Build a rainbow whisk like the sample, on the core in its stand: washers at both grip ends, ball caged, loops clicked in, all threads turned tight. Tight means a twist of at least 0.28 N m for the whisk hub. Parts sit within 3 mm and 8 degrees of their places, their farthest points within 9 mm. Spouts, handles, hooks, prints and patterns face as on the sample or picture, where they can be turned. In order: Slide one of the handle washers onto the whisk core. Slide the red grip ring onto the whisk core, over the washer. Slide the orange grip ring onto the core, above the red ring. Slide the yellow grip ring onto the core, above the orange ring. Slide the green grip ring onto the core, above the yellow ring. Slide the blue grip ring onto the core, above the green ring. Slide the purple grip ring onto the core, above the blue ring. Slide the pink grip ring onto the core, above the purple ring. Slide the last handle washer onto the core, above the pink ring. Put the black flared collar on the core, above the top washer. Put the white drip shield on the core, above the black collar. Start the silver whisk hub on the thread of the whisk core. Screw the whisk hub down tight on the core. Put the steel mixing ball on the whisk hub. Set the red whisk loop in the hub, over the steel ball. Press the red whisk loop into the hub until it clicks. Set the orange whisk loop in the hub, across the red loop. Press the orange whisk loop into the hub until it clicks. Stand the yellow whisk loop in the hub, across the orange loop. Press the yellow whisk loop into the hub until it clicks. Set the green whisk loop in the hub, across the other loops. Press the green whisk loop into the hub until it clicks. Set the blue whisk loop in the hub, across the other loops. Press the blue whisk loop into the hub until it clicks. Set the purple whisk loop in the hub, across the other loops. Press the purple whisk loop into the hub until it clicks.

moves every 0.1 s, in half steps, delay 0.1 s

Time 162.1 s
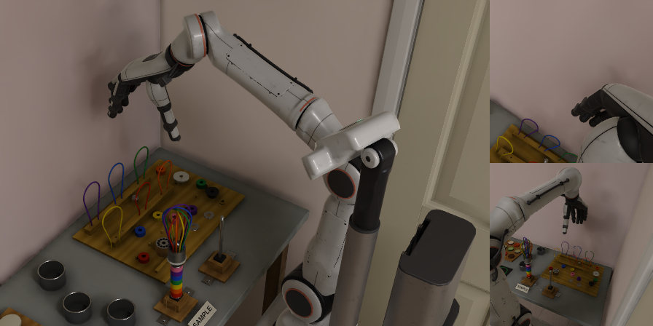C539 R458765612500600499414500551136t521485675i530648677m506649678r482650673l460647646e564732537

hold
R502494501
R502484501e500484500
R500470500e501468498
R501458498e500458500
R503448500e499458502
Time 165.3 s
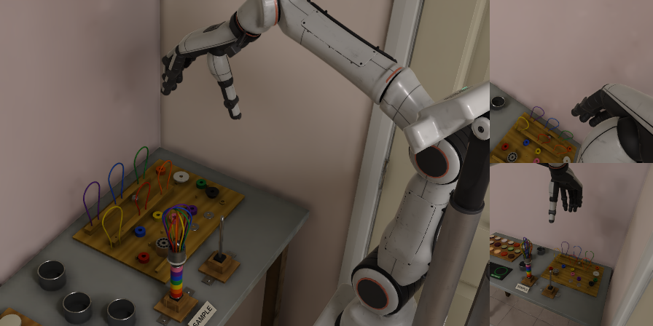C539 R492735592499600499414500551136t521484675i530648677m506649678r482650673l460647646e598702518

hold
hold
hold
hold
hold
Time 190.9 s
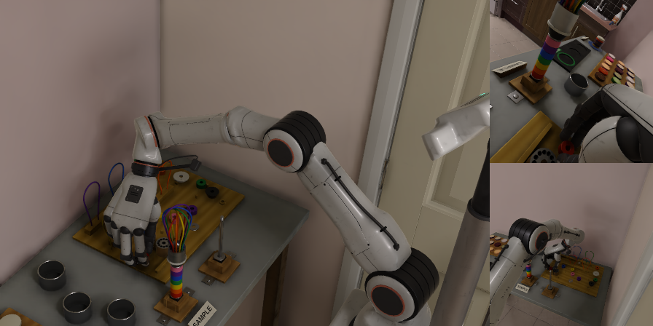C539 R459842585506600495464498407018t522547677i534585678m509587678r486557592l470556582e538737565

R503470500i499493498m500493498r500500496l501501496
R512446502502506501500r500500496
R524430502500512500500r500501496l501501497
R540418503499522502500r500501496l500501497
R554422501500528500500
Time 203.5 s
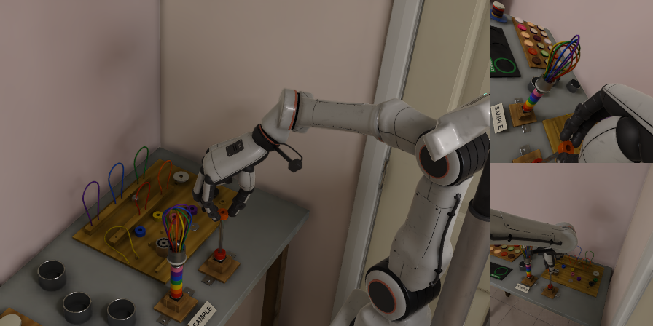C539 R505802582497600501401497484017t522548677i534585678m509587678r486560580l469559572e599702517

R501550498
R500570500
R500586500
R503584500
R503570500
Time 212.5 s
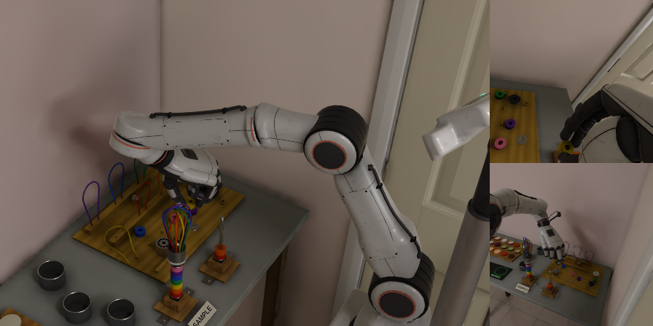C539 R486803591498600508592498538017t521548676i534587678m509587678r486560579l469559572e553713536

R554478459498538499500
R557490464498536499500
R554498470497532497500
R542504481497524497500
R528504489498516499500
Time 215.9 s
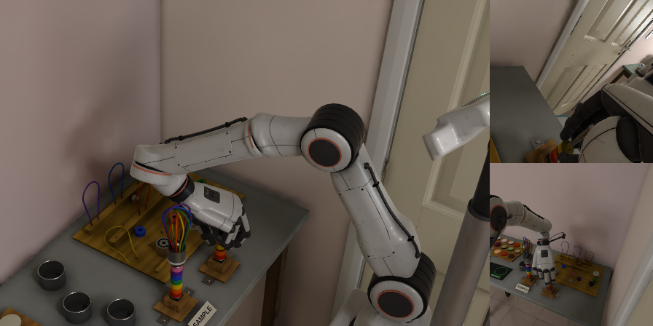C539 R504826582506600506600494499017t522548676i534586678m509586677r485561580l469559572e551715539

R503500500t500499500i500501500m500501500
Rt500499500i500501500
Rt500498499i500502499m500502499
Rt500498500i500503500m500503500
Rt500497500i500503500m500503500
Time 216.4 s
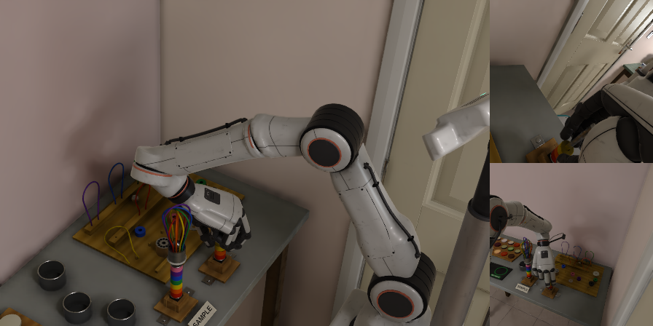C539 R504827582505600506600495500021t522546676i534588678m509588677r485561580l469559572e551715539

Rt500497500m500503500r500499502l501498503
R502496501t500497500i500501500m500502500r500499505l500498505
R502484501i500501500r501498505l500497508
R503466500499500502500r501498509l500498507
R503438500497500503500r500498507l501500504
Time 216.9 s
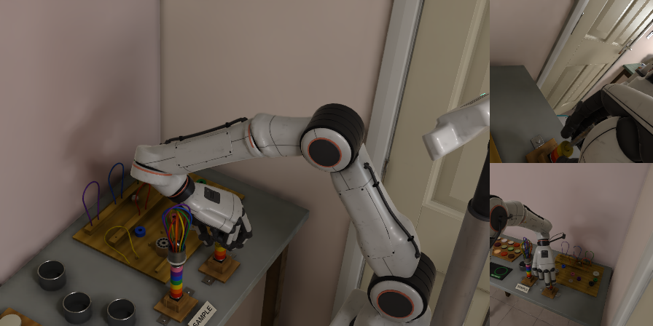C539 R504825582505600506600495500029t521542676i534591678m509592677r486559584l468557577e552715539

R504416501495500503500r500499506l501500502
R504404501495500503500l501500502
R502404504495500503500r500500503l501499503
R501428511496496502500t500499500
R499456523496490502500
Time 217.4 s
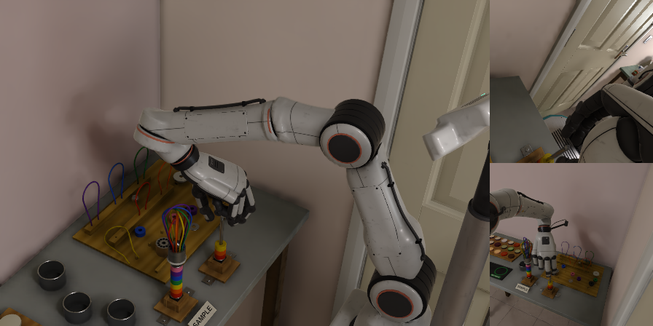C539 R504804583501600502600499500029t521541676i534592678m509592677r486557593l469556583e560710537

R496488539497480500500
R493510554498472499500
R489528565501466498500
R490536567501464498500
R491540569502462501500
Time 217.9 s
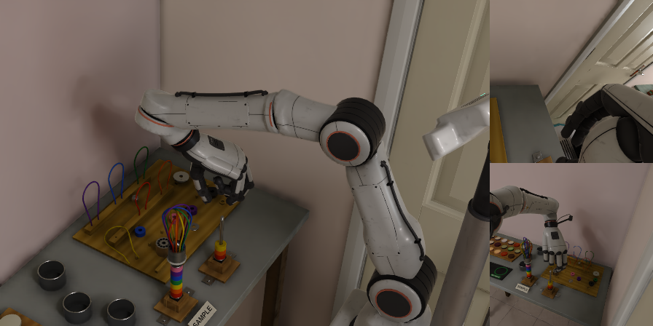C539 R501801594501600500598499521030t521540676i534592678m509592677r486557594l470555584e559711539

R491542569502462501500
R490542567503464500500
R488540569503464500500
R488542569502462501500
R490540567503462503500
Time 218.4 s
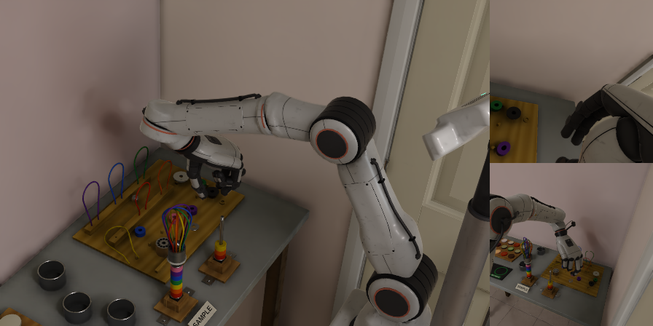C539 R498813613502600499585499552030t521540676i534592678m509592677r486557594l470555584e556714544

R491540566504464501500
R490542567504464501500
R490542567503462503500
R491542566503462503500
R490540567503462503500
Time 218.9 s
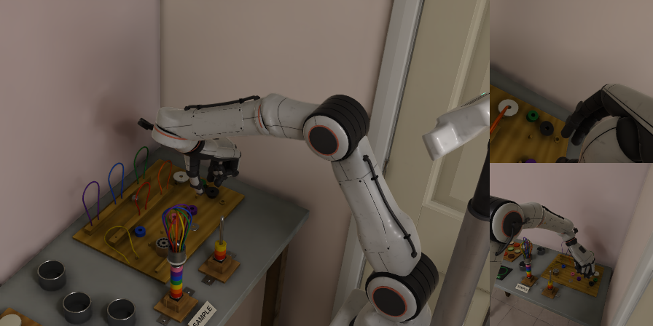C539 R495824631502600500562499578030t521540676i534592678m509592677r486557594l470555584e554716549

R490542567503464503500
R491540563503466503500
R492534556503468503500
R495526543503476503500
R498516527503486503500
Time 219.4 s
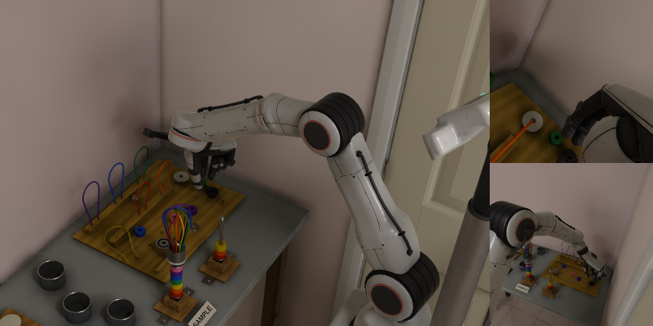C539 R491835649501600501533499594030t521540676i534592678m509592677r486557594l470555584e553720557

R498506512
R497500503503498500500
R500498500
hold
hold
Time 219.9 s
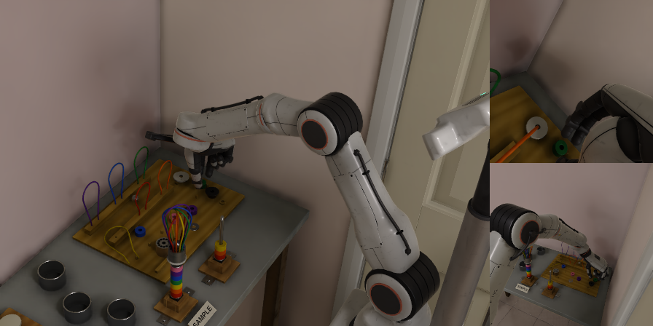C539 R491838653501600502527498596030t521540676i534592678m509592677r486557594l470555584e553722559

R500504503500500503500
R498512509
R501518508
R500520503
R501514498
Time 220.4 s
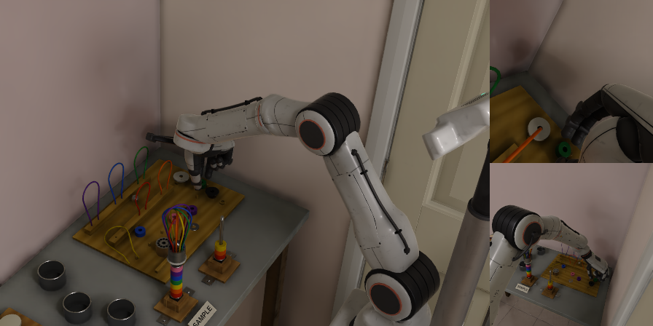C539 R490841654500600502527498596030t521540676i534592678m509592677r486557594l470555584e552723560

R501508498
hold
Rt500502500i500499500m500498500
Rt500504500i500496500m500496500
R501500498
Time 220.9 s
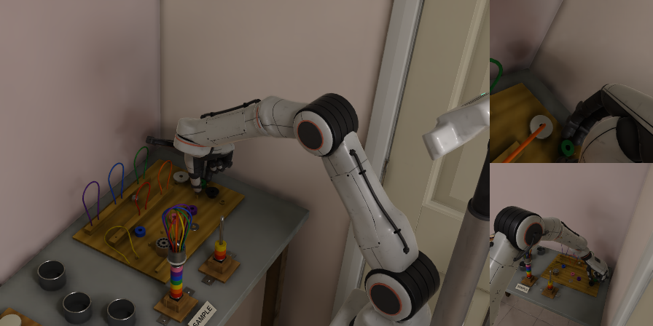C539 R490843654500600502527498596028t521541676i534591678m509591677r486557594l470555584e551724561

Rt500503500i500496500m500496500
Rt500503500i500496500m500496500
Rt500503500m500496500
Rt500499500i500496500m500501500
R503498500t500503499i499499499m500499499r500500499
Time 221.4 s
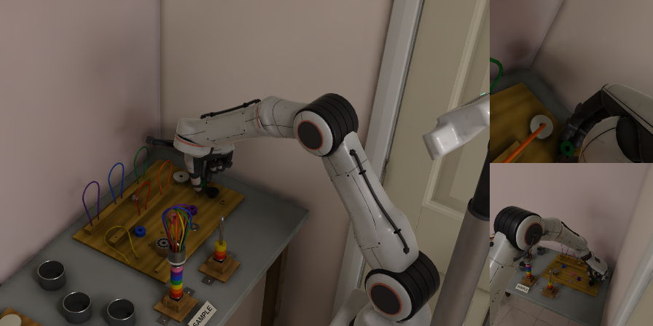C539 R490843654500600502527498596020t521544677i534586678m509586678r486557594l470555584e551724561

R503486500t501508498i499498499m500497499r500500496l500501497
R503470497t501511497i499498499m500495498l501501496
R503444484500508500500t501508498m500497499r500500496
R506428465500516500500i500496499m500496498r500500496l501501496
R507428448500526500500r500500496
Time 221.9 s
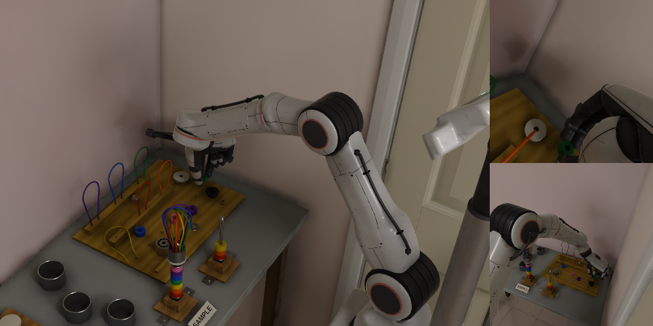C539 R491835652500600502531498595019t522546676i533586678m509586678r486557589l470556580e553721559

R509438434500532500500t500509498i499495499m500495498r500500496l500501497
R510448427498536499500t501510497r499501496l500501497
R511452428498536499500t501511497r499501496l500501497
R511456428497536497500i499495498m500494498r500501496l500501497
R513456427497536497500i499494498r500501497l500501497
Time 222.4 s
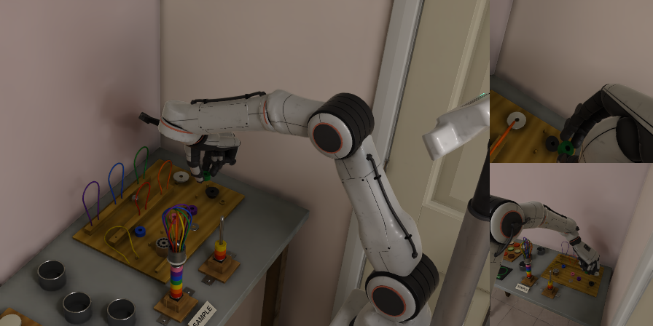C539 R493819635500600503558497581018t521547676i534586678m509586677r486558583l469558575e556715549

R511456425498536499500
R511458428498536499500r499502498
R511460428496536499500
R513462427496536499500
R514464428497536497500m499494498r500502499
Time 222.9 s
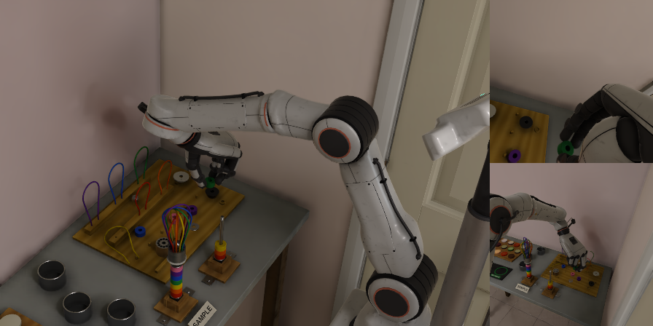C539 R496808615501600503582498558018t521546676i534585678m509585678r486560580l469559572e558713543

R514464428497536497500
R514466428497536500500
R513470427497536500500
R514476425498536499500
R514482428497536497500
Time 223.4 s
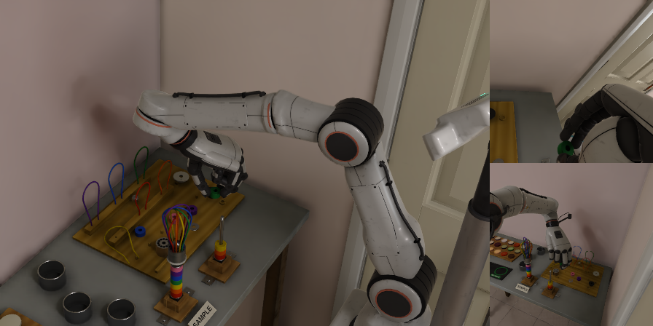C539 R500799596502600502596498527018t521546676i534585678m508585678r486561579l469559572e559711539

R516490432496534499500
R516500438497532500500
R515510452498524499500
R512514468498514499500
R506508487497506500500
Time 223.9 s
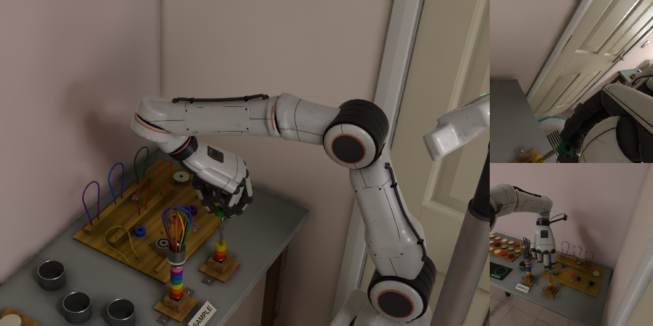C539 R503799580503600501600497501018t521546676i534585678m508585678r486561579l469559572e561710536

hold
hold
hold
R505502512497500497500
R506506524495500496500
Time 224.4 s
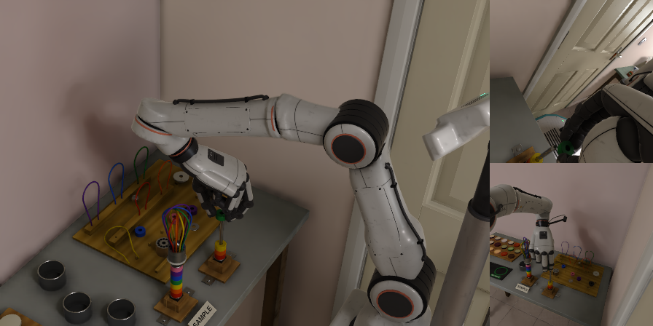C539 R504799579503600500600497499018t521546676i534585678m508585678r486561579l469559572e561710536

R503510521
R502510510
R503510503500500500500
R503512500
R503522500
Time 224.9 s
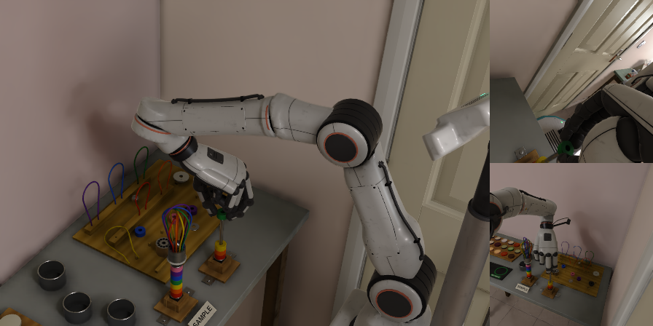C539 R504802583504600498600496499018t521546676i534585678m508585678r486561579l469559572e559711538

R503534500
R503558500
R503576500
R503570500
R503552500
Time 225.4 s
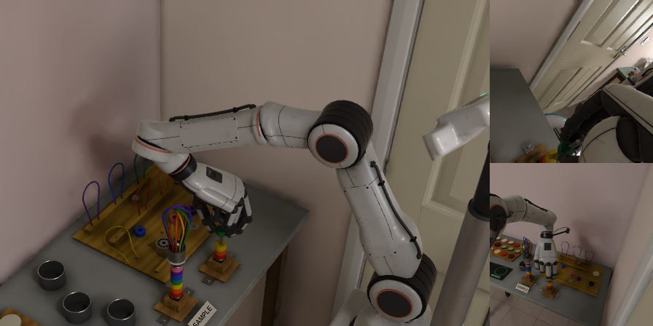C539 R504817583505600498600495499018t521546676i534585678m508585678r486561579l469559572e555713540

R503530500
R503514500t500507498i499496499m500495498
Rt500503500i500499500m500498500
R503500500t500499500i500501500m500501500
Rt500499500i500501500
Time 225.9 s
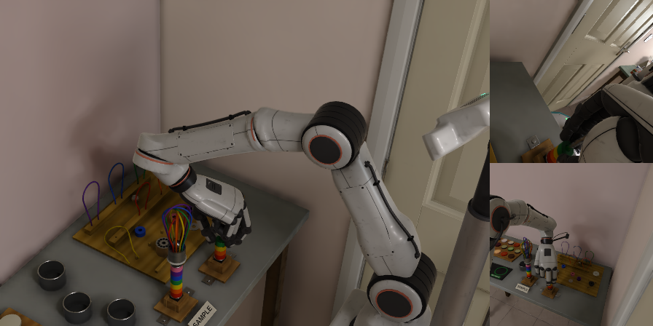C539 R504823583505600498600495499019t521545676i534586678m509586678r486561579l469559572e552715541

Rt500499500i500502500m500502500
Rt500498500i500503500m500503500
Rt500497500i500504500m500504500
Rr500500501l500500501
Ri500503500m500503500r500499502l500499502
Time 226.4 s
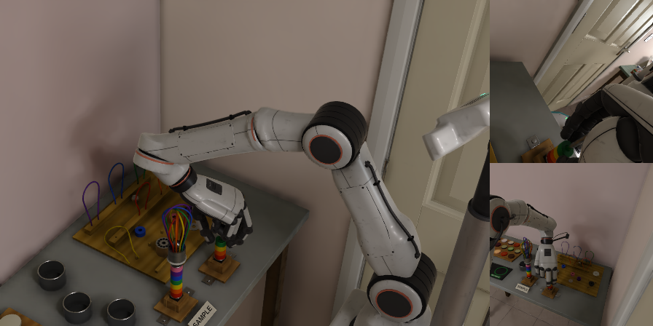C539 R504824583504600498600496499026t521542676i534590678m509590678r486561579l469559572e553715541

R501494498r500497508l501497507
R501482498t500499500r500498505l501498505
R503460500502500501500r500498509l501498508
R503432500502500504500r500499507l501499506
R503412500502500504500r500499506l501499505
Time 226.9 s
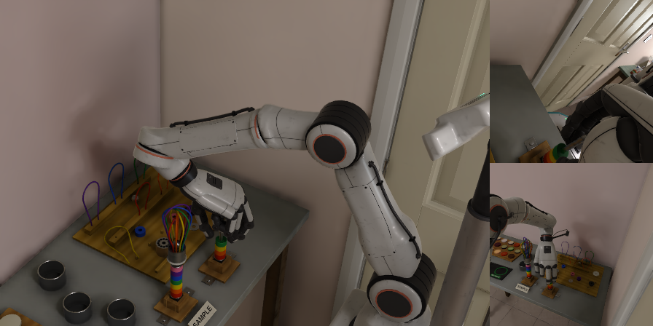C539 R504818583504600498600496499030t521541676i534592678m509592678r486558589l469556581e554714540

R503404500502500504500
R497414503502496501500r500500501
R488440508502490501500r500500501
R474468512503480500500
R462498517501472498500t501505499i500498499m500497499r500500499l500500499
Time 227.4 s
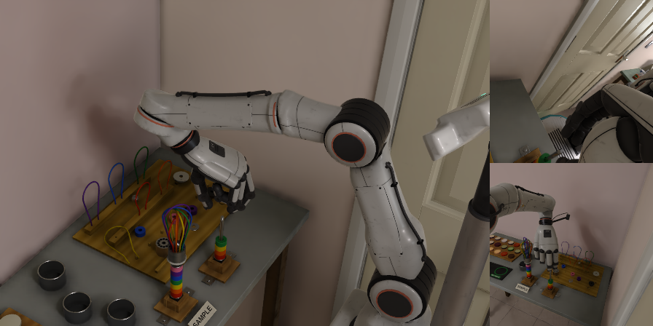C539 R502797584500600500600500505030t521541676i534592678m509592678r486557593l470555584e562710537

R451516521501466498500t501500500i500499500m500499500r500500501l500500501
R448530524501464498500t501505499i500498500m500497499r500500499l500500499
R447536525502464501500t501510498i499495499m500496498r500500496l501501496
R445544524502462501500t500498501i500501500m500501500r500500501l501500500
R444548526503462503500r500500502
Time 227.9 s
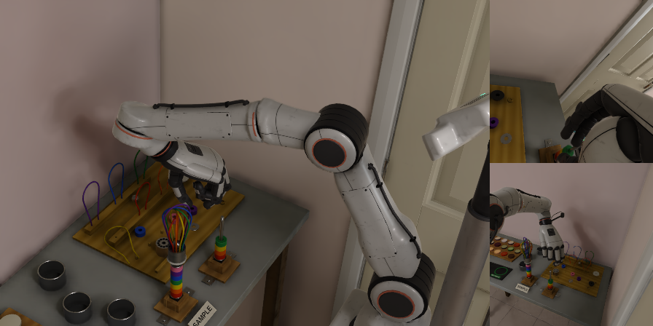C539 R488803590501600500593499536018t522549675i533588677m509588676r486557591l470556582e553714538

R443552527503462503500t499493502
R441556526503462503500i500501501l500500501
R441558526503462503500
R443560527503464503500
R441562529502464504500
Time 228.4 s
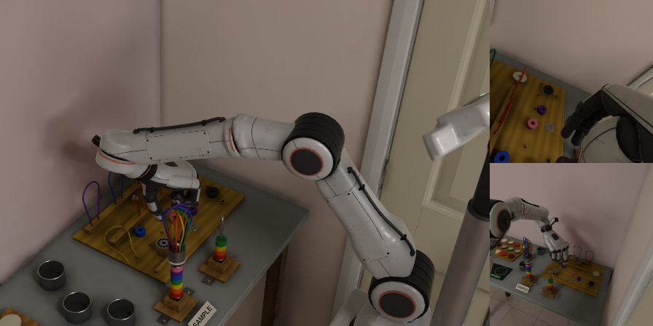C539 R472818597501600502575498566029t521541677i534592678m509591677r486557594l470555585e543720539

R440564527502462504500
R448558524503466503500
R456550520505472504500
R464540517503478505500
R474528512502484504500
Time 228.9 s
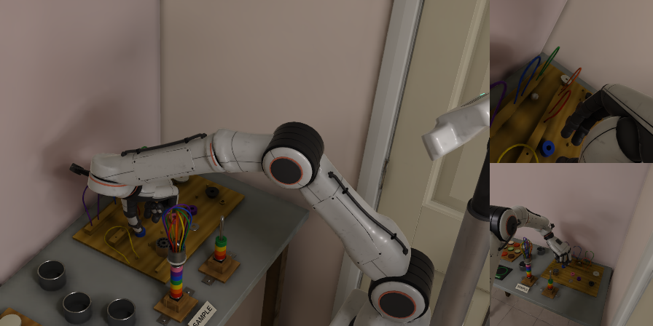C539 R457833603500600503552497585029t521541677i534592678m509591677r486557594l470555585e535728541

R488514505500490503500
hold
hold
hold
R503506508
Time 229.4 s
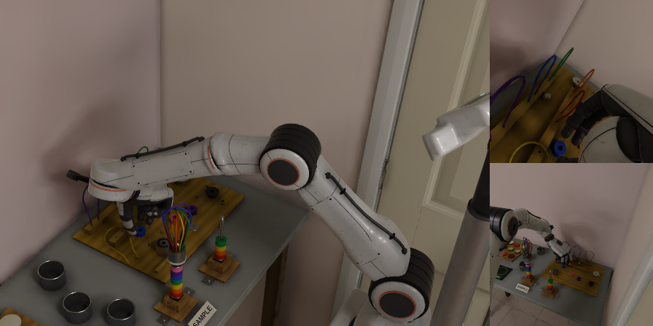C539 R455836604498600503547498588029t521541677i534592678m509591677r486557594l470555585e534729542

R505514515
R505522512
R503524503
R503518500502502501500
R503510500
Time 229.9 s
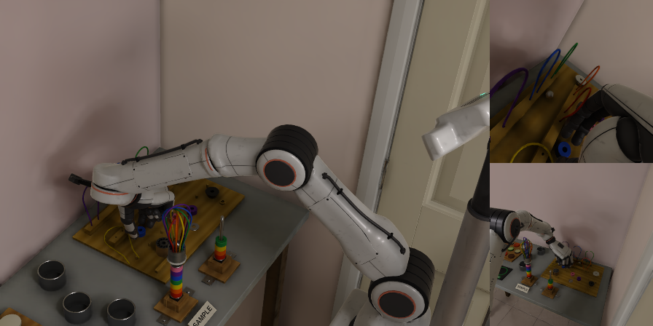C539 R455841606498600503547498588029t521541677i534592678m509591677r486557594l470555585e533731543

hold
Rt500504500i500496500m500498501
R502500501t500506500i500494500m500496501
Rt500506499i500493499m500495500
R503500500t500506500i500493500m500494500
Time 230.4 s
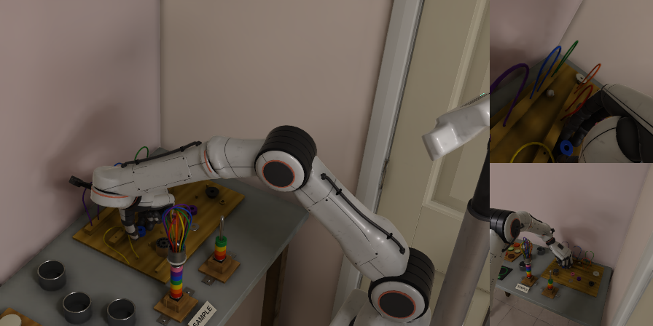C539 R455842607498600504548497588022t521545677i534588679m509588678r486557594l470555585e532731543

Rt500500499i500499500m500494500
Rm500495500
Rt501506498i499495498m500499498r500500499
R502498501t501512497i499493498m500499498r500500496l501501497
R503484500i499494499l501501496
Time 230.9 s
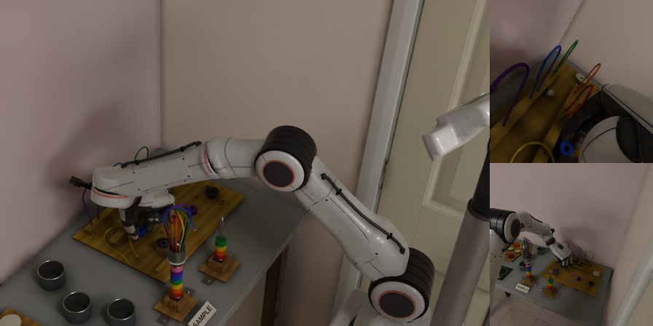C539 R455843606498600504548497588019t521545677i534586678m509584678r486557593l470555584e532731543

R504466498t501511498m500497499r500500496
R515438489500508500500i499493498r500500496l501501496
R531420479500516500500r500500496
R546416468500526500500t502511497i499492497m500495498r500501496l500501497
R558424457498532499500t502512496r499501496l500500497
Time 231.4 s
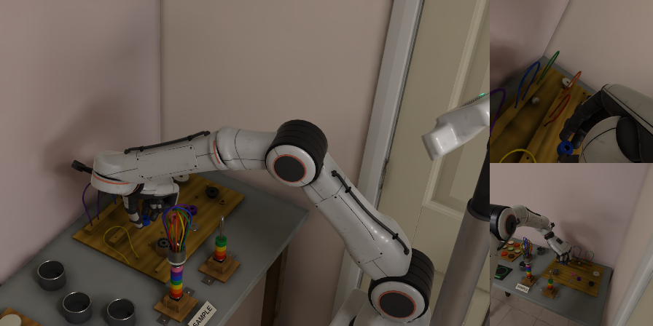C539 R459829604498600505555497584018t521546677i534586679m509585678r486557587l470557578e537726541

R562428453498536499500t502514496i498492497m500495498r499501496l500501497
R563434454498538499500r499501496l500501497
R565440455498538499500r500501497l500501497
R565442458498538499500r500502497l500501498
R563448460498538496500
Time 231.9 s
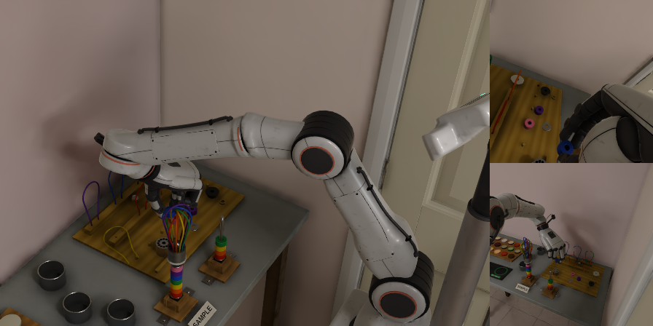C539 R476811591498600505579498561017t521547676i534586678m509584678r486559581l469559573e547717536

R561454463498540496500
R560462467497538497500
R560466470497538497500r499502499l500500499
R559474474498538499500
R558482476498540499500
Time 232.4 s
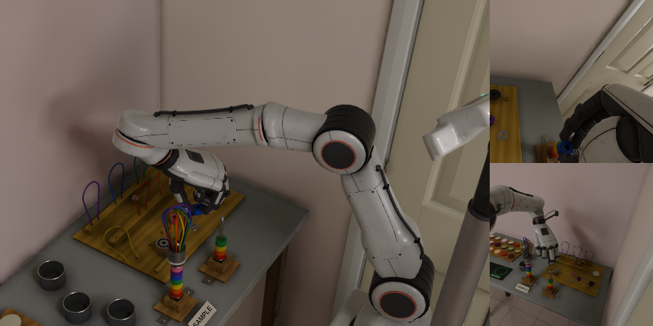C539 R491800582500600505595498530017t521547676i534586678m509584678r486561579l469559572e556712534

R554492483498538496500
R546500489498532496500
R534506495498524499500
R523506498498516499500
R514504499498508499500
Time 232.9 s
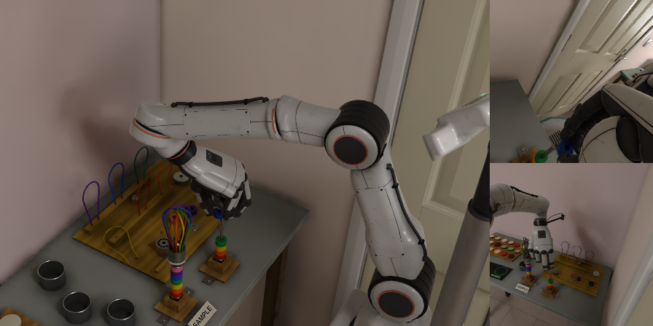C539 R503799579502600504600498502017t521547676i534586678m509584678r485561579l468559572e561709535

hold
hold
hold
R501502511501500498500
R502504520503500500500
R504508517
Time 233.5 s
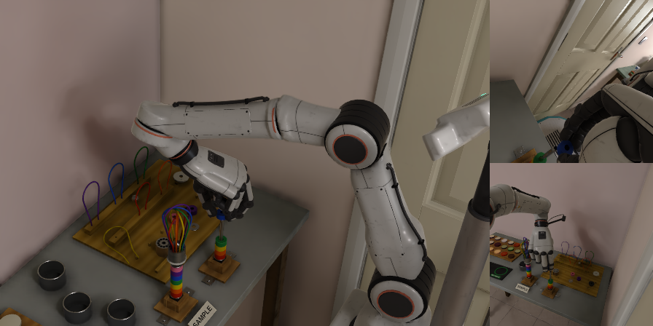C539 R504799580503600504600497499017t521547676i534586678m509584678r485561579l468559572e561709535

R503508508
R503510503
R503512500
R503516500
R503526500t503513497
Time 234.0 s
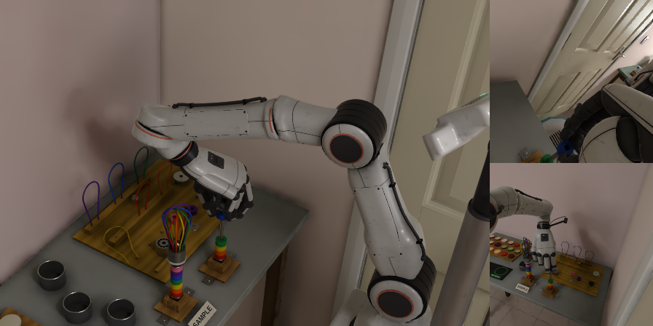C539 R504802582503600505600497499017t521547676i534586678m509584678r485561579l468559572e560710536

R503548500
R503566500
R501560498
R503544500
R503524500
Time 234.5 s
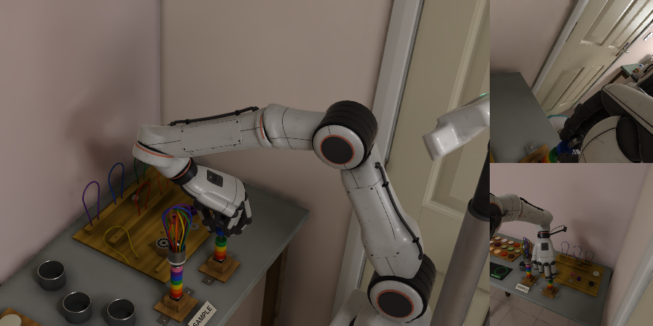C539 R504816582503600505600497499017t522547677i534586678m509584678r485561579l468559572e556712538

R503510500t501510497i499493498m500497498
Rt500503499i500498499m500499499
R503500500t500499500i500501500m500501500
Rt500499500i500502500m500501500
Rt500498500i500502500m500502500
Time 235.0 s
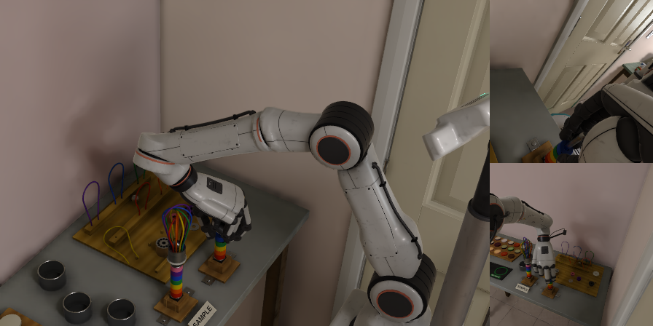C539 R504820582503600505600497499019t521545677i535587678m509585677r485561579l468559572e555713538

Rt500498500i500502500m500503500
Rt500496500i500504500m500505500
Rt500497500i499503500r500499502l500499502
R502496501t500499500
R502486501i499500500r500497508l501497507
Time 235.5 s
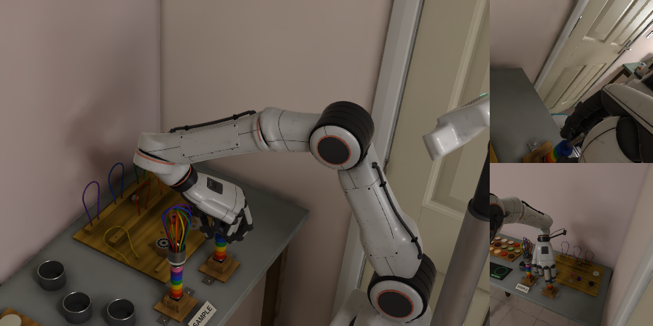C539 R504820582503600505600497499028t521541677i534591678m509590677r485561579l468559572e555713538

R503470500499500502500i500499500r500498505l501499504
R503442500497500503500r500498509l502498508
R504420501496500502500r500499507
R502416504496500502500r500499506l501499506
R501428508496500502500
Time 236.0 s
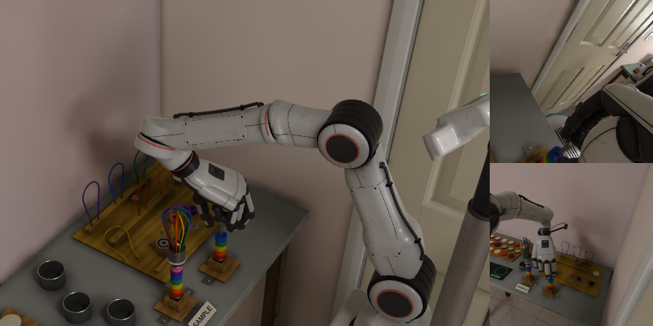C539 R504808582501600503600499500028t521542677i534591678m509591677r486558591l469556582e560710537

R495456525497496500500r500500502
R489490546498492499500t500499500i500502500m500502501
R483524567498488499500
R476546577498486499500
R474560580501486498500
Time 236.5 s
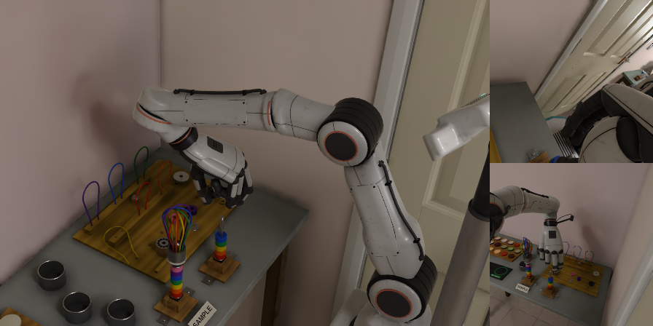C539 R501800591501600500600499505030t521541677i534592678m509592678r486557594l469555585e558712540

R472564576503486500500
R470568572503488500500
R470570569502488501500
R468572568502488501500
R468572565503490503500
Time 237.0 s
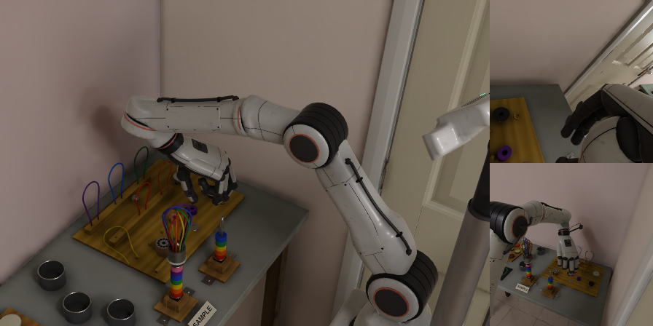C539 R493818611503600499599497517031t521541677i534593678m509593678r486557594l469555585e544724552

R469568558504492501500
R471562552503492503500
R478548539503492503500
R486532525
R492512512
